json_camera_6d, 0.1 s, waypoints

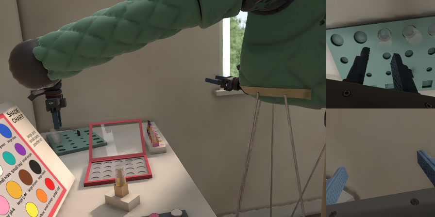R 270 -162 1443, -80 -24 55, 59 -21 78, 110. L -451 72 1140, 6 98 20, -18 -19 97, 35. Base. Camera 1155, -5 -98 -20
{"right": {"position": [0.270, -0.162, 1.443], "rotation": [0.077, -0.947, -0.312, 0.592, -0.208, 0.778], "gripper": 0.110}, "left": {"position": [-0.451, 0.072, 1.140], "rotation": [-0.982, 0.097, -0.162, -0.178, -0.187, 0.966], "gripper": 0.035}, "base": [0.000, 0.000, 0.000]}

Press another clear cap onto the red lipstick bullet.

{"right": {"position": [0.270, -0.162, 1.443], "rotation": [0.066, -0.950, -0.304, 0.593, -0.208, 0.778], "gripper": 0.110}, "left": {"position": [-0.463, 0.085, 1.145], "rotation": [-0.982, 0.092, -0.163, -0.178, -0.190, 0.965], "gripper": 0.035}, "base": [0.000, 0.000, -0.001]}
